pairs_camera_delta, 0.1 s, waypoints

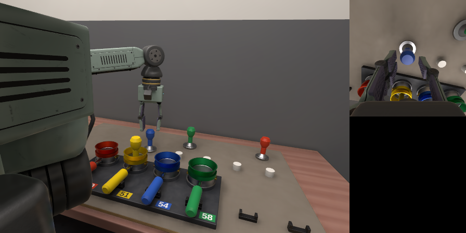R -90 33 697, -5 96 27, 100 6 -1, 45. Base. Camera 336, 6 -96 -27

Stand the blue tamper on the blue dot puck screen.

position x=-1 y=+17 z=+5 rotation rx=-0.4 ry=-0.2 rz=+0.1 | base forward=+0 left=+0 turn_left=+0.0
